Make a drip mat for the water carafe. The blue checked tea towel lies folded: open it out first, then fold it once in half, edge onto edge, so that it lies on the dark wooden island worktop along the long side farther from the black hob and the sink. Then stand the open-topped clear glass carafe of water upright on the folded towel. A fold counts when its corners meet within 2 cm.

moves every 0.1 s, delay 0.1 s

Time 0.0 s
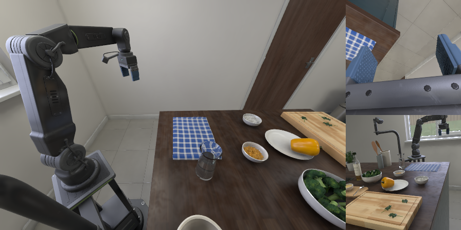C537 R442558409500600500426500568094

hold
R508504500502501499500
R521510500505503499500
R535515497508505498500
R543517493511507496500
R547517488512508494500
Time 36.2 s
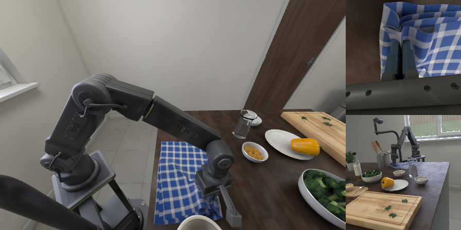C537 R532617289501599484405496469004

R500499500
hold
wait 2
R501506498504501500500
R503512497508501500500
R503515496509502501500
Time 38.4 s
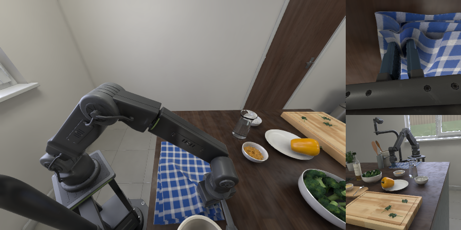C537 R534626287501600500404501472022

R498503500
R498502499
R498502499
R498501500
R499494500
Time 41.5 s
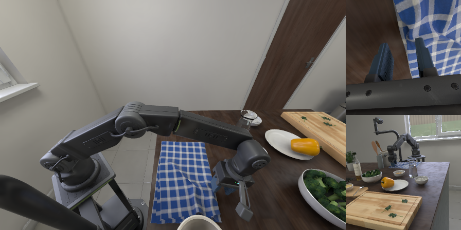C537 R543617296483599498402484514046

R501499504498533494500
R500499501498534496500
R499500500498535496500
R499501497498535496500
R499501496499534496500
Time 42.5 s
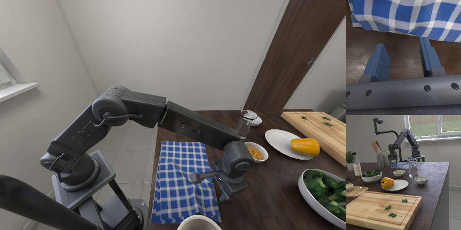C537 R542618290500600501478499598048

R496503477499515500500
R497502482499511500500
R499501491
R500500496
R500500500
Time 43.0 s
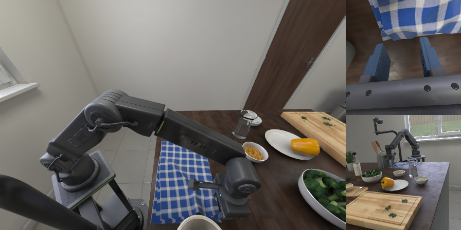C537 R541619281500600500499500600048

hold
hold
R499508502500500500508
R499516503
R499518502
R500513501
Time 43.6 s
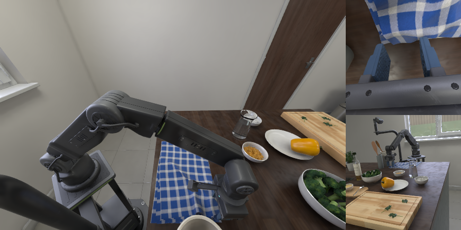C537 R540623282500600500499500600050

R500507502500500500492
R500503504500500500480
R500501505
R500500506500500500490
R500500506500500500490
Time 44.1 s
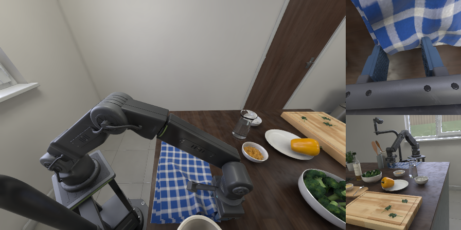C537 R540626284500600500499500600040

R500500506500500500490
R500500505500500500490
R500500505501500500490
R500500505501500500490
R500500505500500500490
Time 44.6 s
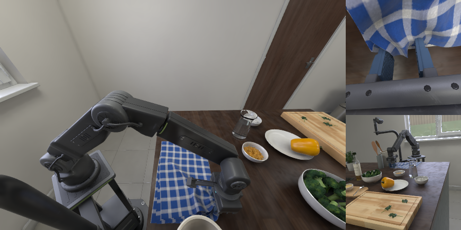C537 R540626287500600500499500600031

R500500503500500500490
R500500501500500500490
R500500500500500500490
R500500500500500500490
R500500500500500500490
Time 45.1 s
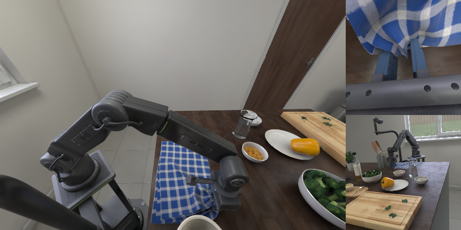C537 R540626288500600500499500600025

R500500500500500500490
R500500500500500500490
R500500499500500500494
R500500499500500500492
R500500500500500500492
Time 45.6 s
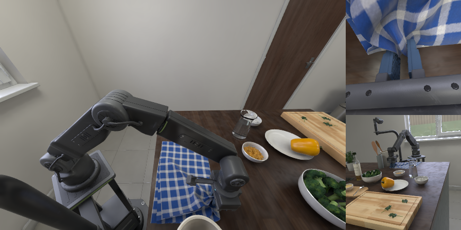C537 R540626287500600500499500600012

hold
hold
hold
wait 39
R500499500
R500494501
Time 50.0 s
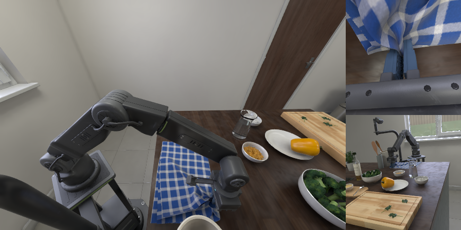C537 R540625288500600500499500600006

R500488502
R499481504
R498478505
R498485503
R499494501
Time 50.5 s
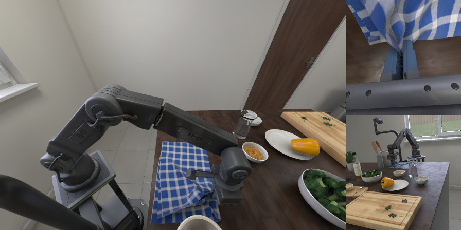C537 R540617289500600500499500600006

hold
hold
hold
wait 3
R490500503500504500500
R479499507500507500500
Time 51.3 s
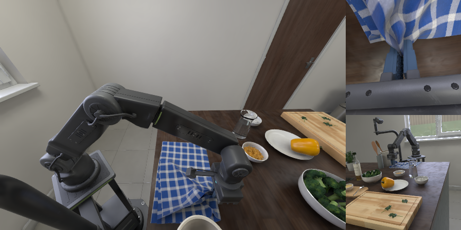C537 R539617289500600500500500600006

R467498512500511500500
R459498515500514500500
R454498519500516500500
R453498523500517500500
R455499527500518501500
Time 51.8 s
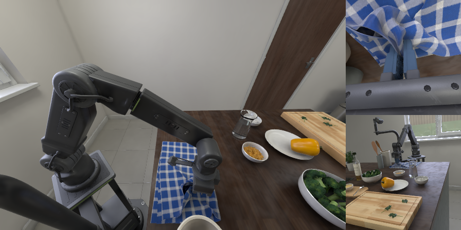C537 R520616297501600500523500597006

R457500531500518501500
R461500536500517501500
R464500539500517500500
R468500542500518500500
R471500544501518500500
